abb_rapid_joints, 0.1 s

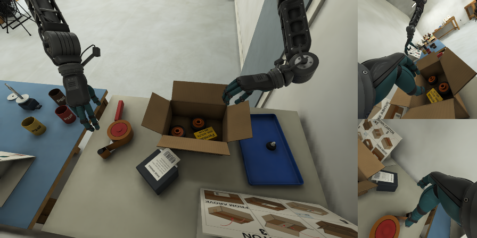R joints -54 39 -2 124 -6 -25 43, 257 -300 1046, 11 6 -99, 99 8 11, 96, tips 15 -12 123, 23 106 124, 6 106 125, -10 40 66. L joints -23 29 -8 96 -88 74 72, 248 177 1021, -1 -44 -90, 7 89 -44, 39, tips 15 -18 125, 21 -72 126, 4 -73 126, -12 -72 121. Torso joints 704. Base. Camera 636 -54 1482, -58 5 -81, 14 99 -4
T_ROB_R: MoveAbsJ [-54.4,39.0,-2.2,123.8,-6.4,-24.5,42.5], vmax, fine, tool0;
T_ROB_R: g_MoveTo 96.0;
T_ROB_R: Set_thumb [15.0,-12.3,123.0];
T_ROB_R: Set_index [23.2,105.6,124.3];
T_ROB_R: Set_middle [5.9,106.3,125.3];
T_ROB_R: Set_ring [-10.3,40.3,66.2];
T_ROB_L: MoveAbsJ [-22.8,29.0,-7.9,96.0,-88.4,74.4,72.5], vmax, fine, tool0;
T_ROB_L: g_MoveTo 38.8;
T_ROB_L: Set_thumb [15.1,-18.3,124.8];
T_ROB_L: Set_index [20.9,-71.7,125.8];
T_ROB_L: Set_middle [4.0,-72.6,125.6];
T_ROB_L: Set_ring [-12.1,-71.9,121.4];
Set_torso [704.1];
Set_base [0.0,0.0,0.0];

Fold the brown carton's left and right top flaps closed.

T_ROB_R: MoveAbsJ [-52.0,44.7,-8.2,120.0,-6.8,-15.5,38.9], vmax, fine, tool0;
T_ROB_R: Set_thumb [14.9,-12.0,123.1];
T_ROB_R: Set_index [22.6,105.7,124.2];
T_ROB_R: Set_middle [5.5,106.3,125.3];
T_ROB_R: Set_ring [-10.3,40.3,66.1];
T_ROB_L: MoveAbsJ [-20.6,28.2,-2.5,85.4,-77.3,80.2,65.2], vmax, fine, tool0;
T_ROB_L: g_MoveTo 29.3;
T_ROB_L: Set_thumb [15.6,-27.4,122.3];
T_ROB_L: Set_index [20.9,-64.6,123.8];
T_ROB_L: Set_middle [4.0,-67.0,124.6];
T_ROB_L: Set_ring [-12.1,-70.1,121.4];
Set_base [-0.1,-0.1,0.0];
